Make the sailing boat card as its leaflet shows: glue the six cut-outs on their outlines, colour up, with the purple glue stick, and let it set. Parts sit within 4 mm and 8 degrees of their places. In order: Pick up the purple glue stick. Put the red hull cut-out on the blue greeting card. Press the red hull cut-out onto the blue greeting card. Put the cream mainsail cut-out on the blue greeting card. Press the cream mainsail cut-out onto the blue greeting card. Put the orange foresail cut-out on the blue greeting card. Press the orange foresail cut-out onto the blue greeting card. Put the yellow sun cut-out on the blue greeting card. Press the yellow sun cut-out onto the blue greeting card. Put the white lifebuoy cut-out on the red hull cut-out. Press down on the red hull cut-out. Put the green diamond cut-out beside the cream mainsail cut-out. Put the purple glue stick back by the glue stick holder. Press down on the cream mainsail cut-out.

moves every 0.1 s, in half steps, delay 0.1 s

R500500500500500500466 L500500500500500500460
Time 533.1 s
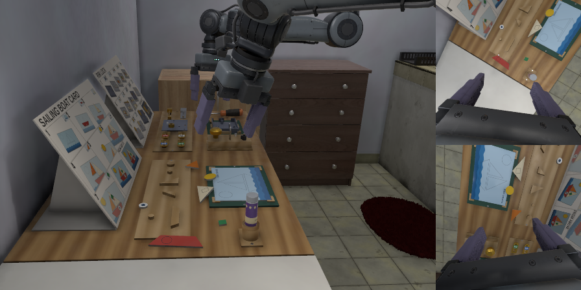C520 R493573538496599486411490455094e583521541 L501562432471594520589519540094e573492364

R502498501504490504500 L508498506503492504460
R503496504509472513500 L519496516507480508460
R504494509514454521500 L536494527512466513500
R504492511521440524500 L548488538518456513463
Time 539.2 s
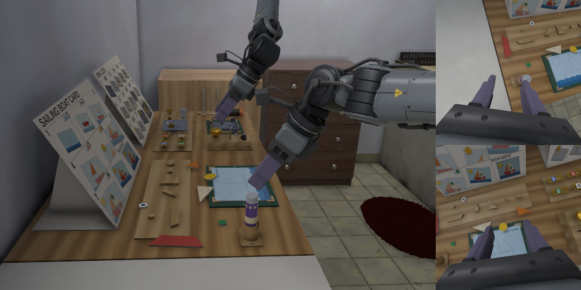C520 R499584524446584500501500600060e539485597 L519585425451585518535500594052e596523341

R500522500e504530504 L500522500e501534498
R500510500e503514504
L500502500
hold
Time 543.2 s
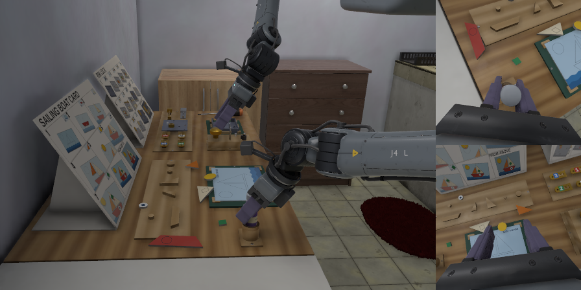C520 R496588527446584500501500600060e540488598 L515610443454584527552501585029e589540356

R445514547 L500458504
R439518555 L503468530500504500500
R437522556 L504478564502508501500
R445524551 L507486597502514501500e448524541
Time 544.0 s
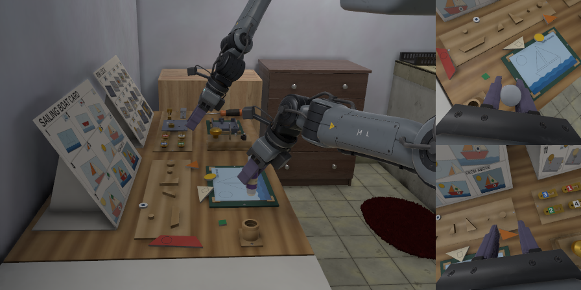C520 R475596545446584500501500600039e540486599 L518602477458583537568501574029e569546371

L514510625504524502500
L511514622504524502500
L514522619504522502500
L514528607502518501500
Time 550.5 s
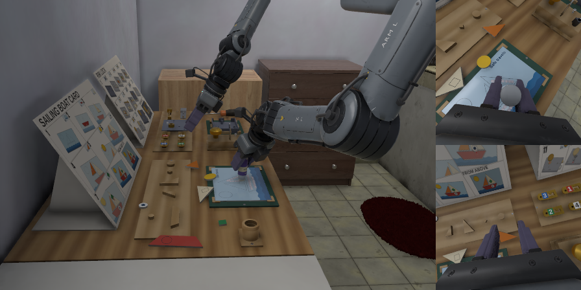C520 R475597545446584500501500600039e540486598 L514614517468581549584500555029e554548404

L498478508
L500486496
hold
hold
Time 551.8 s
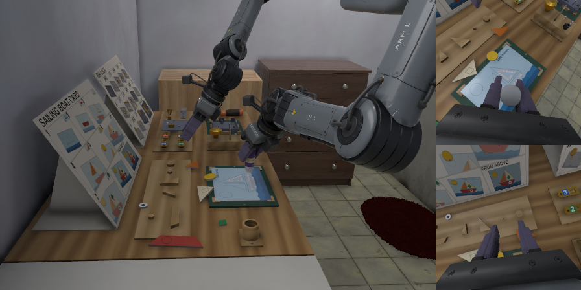C520 R474600523445584501501500600039e526495587 L520603499465580549581500558029e558547383

R492518377504500502500 L539492385503492504500e528474386
R494518378504502500500 L538502387504492502500e532468395
R494518378504502500500 L533510402502494501500
R493520380504500502500 L526516421502496501500
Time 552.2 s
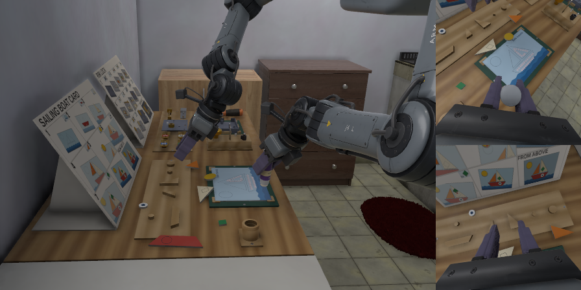C520 R472604496445583503502497600039e515509566 L528602474461578549578500562029e564540360

R492524382505500503500 L518518446502496501500
R492524382506500501500 L511518465
R492526382506500501500 L505512485
R492528382506502501500
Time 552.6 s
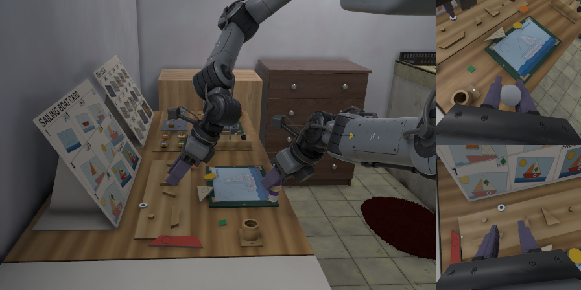C520 R470610466444583508502492600039e512522540 L531606466460577549577500564029e568537354

R494532383505502503500
R495536388505500503500 L500500500
R495536402504500502500
R495532420504500502500
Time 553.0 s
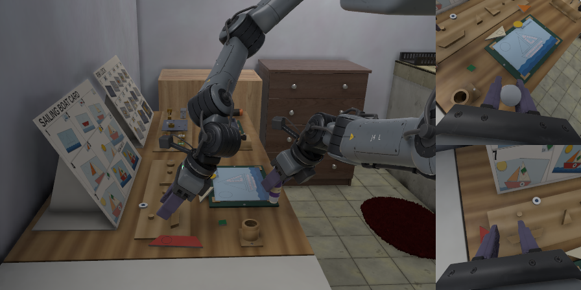C520 R468618442443582512503488599039e515526511 L531606465460578549577500564029e568537354

R495526444
R495520464
R496510485
hold
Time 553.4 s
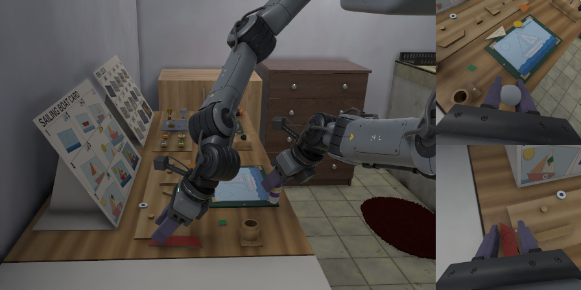C520 R468621436443581512503487599039e518526498 L531606466460578549577500564029e568537354

R500500500
hold
hold
R504506500499500493500
R509510500499502484500
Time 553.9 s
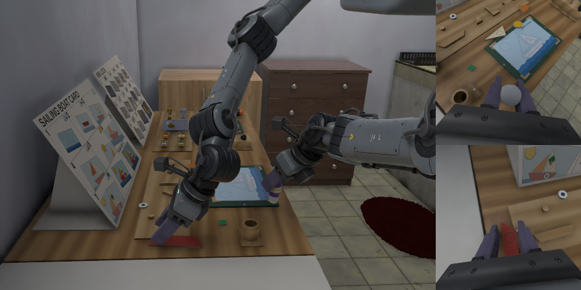C520 R468622435443582512503488599039e519526498 L531606466460578549577500564029e568537354

R512510499500502482500
R507510499
R502512501499500497500
R501510503
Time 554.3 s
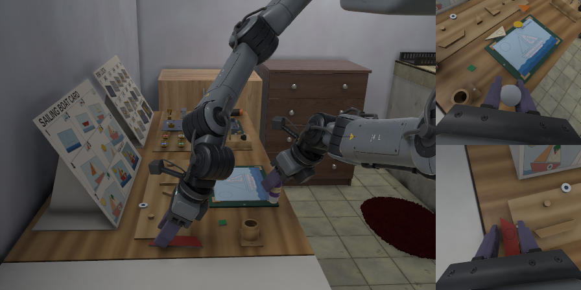C520 R470624435451587512503488599039e520526497 L531606466460578549577500564029e568537354

R500504500
hold
hold
R500500500500500500497
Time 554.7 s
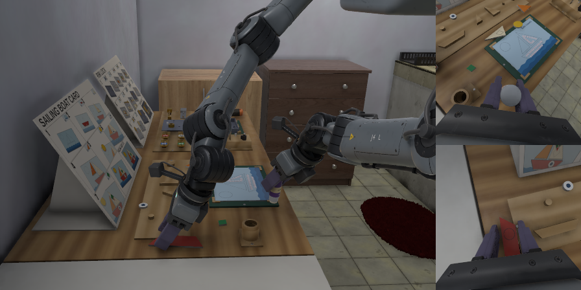C520 R469625436452587512503488599039e520526496 L531606466460578549577500564029e568537354

hold
hold
hold
R500500500500500500497
hold
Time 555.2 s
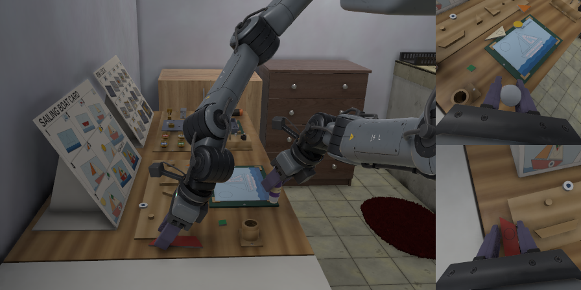C520 R469625435452587512503488599033e520526496 L531606466460578549577500564029e568537354

R500500500500500500497
hold
R500500500500500500497
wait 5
R500502500e507510508
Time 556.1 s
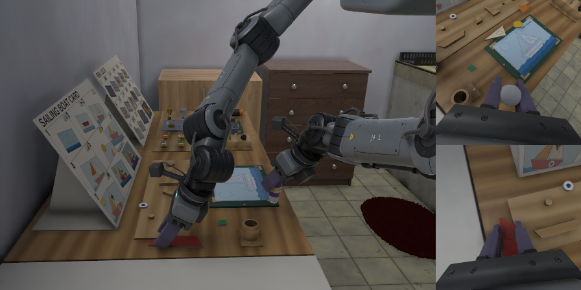C520 R469625435452587512503488599030e520526496 L531606466460578549577500564029e568537354

R500498500e511516514 L505496503500502500500
R502488501e504512518 L521486513500508500500
R504480509500502500500e497510528 L538482523500516500500
R519474530498510499500 L555490534500522500500
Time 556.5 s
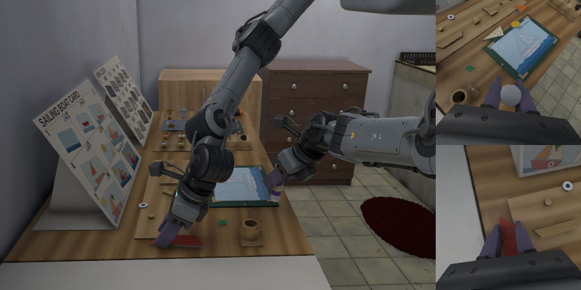C520 R470623435452587512503488599030e521529501 L534604467462577551580500560029e568537354

R534472557498522499500 L562502538500526500500
R548476582497536501500 L547512530500520500500
R557480596495548502500 L528516516500510500500
R560486599495554502500 L513510506
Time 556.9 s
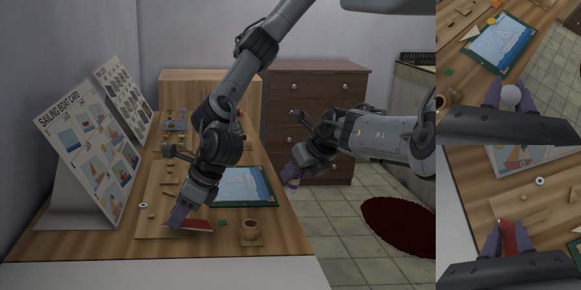C520 R480617452456587521528491596030e526537519 L545605474470577556588500547029e568539357

R561492597496556503500
R562494596496556503500
R563496598496558504500
R563500598497558505500
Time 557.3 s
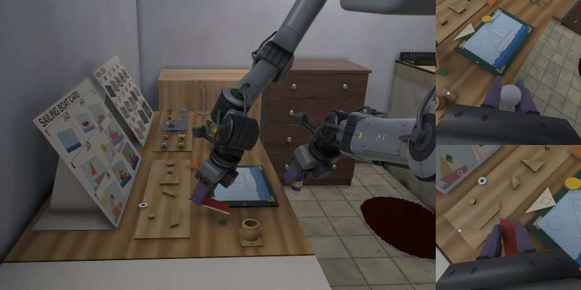C520 R494615473466587534566496575030e542546534 L546606474471577556588500547029e568539357

R564502597498556504500
R564502597498556504500
R564506597497556505500
R564508597499554506500
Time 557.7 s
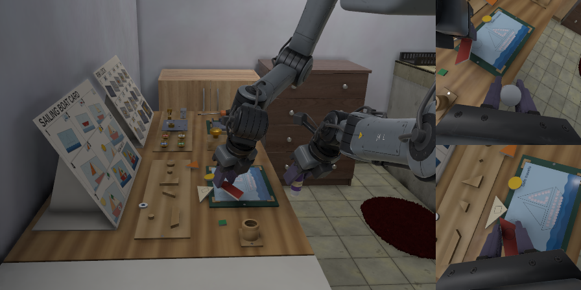C520 R508616495480588544591500541030e559548548 L546606474471577556588500547029e568539357

R561510593500550504500
R554514580500540504500
R544516564501528503500
R530516546501516503500
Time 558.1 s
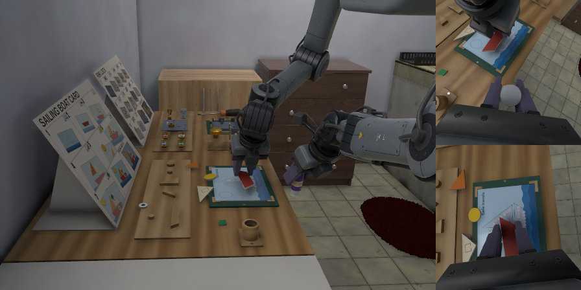C520 R519618511491587548599503513030e571545559 L546606474471577556588500547029e568539357

R519514530500508500500
R508508515
L500500500
hold
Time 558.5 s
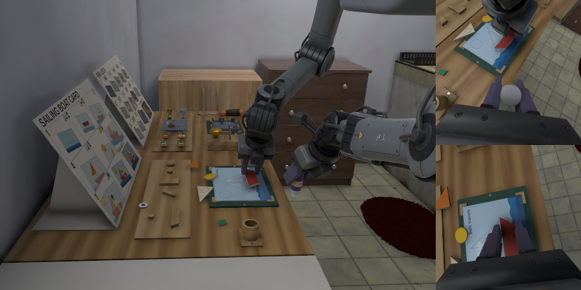C520 R523620517494587549600503507030e573544561 L546606474471577556588500547029e568539357

hold
R499504497
R500510496502500501500
R501512498
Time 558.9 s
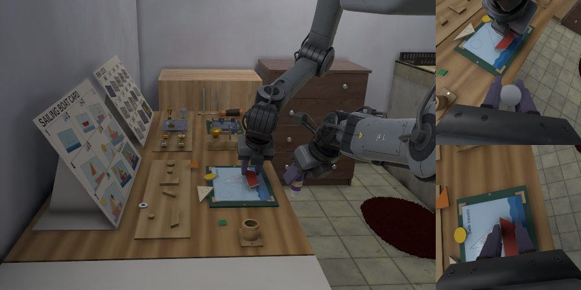C520 R523622516493587549600503507030e572544561 L546606474471577556588500547029e568539357

R500510500
R500506500
R498502499500500500507
hold
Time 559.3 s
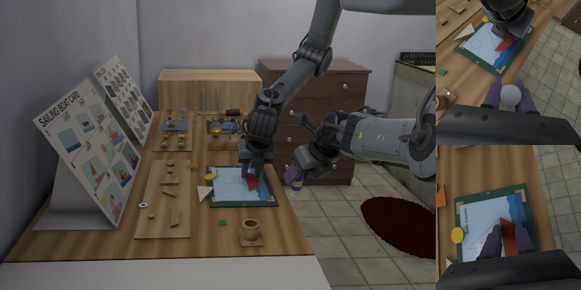C520 R523623516493587549600504507030e571545561 L546606474471577556588500547029e568539357

hold
hold
hold
hold
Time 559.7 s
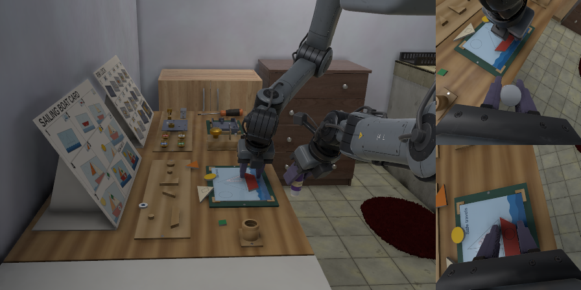C520 R523623516493587549600504507037e571545561 L546606474471577556588500547029e568539357

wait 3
Re494496508
hold
R500498500
R503492499
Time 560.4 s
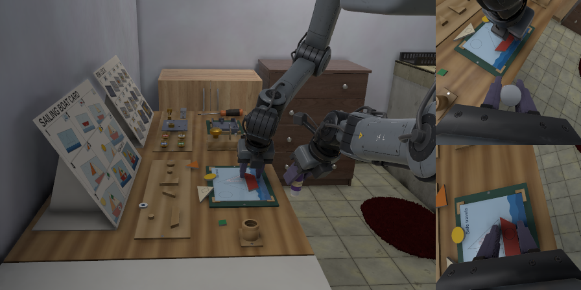C520 R523623516493587549600504507037e570544562 L546606474471577556588500547029e568539357

R509488496e499496506
R526494479e496498500
R538500468e492502494
R527506478
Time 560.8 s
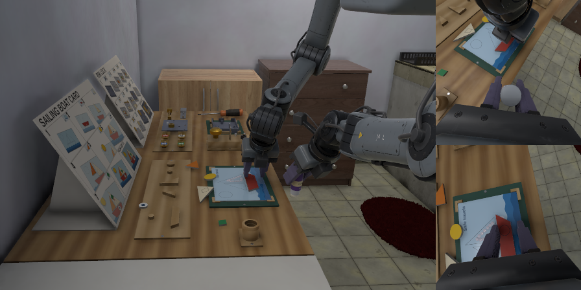C520 R528621512493587549600504508037e570544562 L546606474471577556588500547029e568539357

R507508495
R497508501 L499500502
R498508499
hold
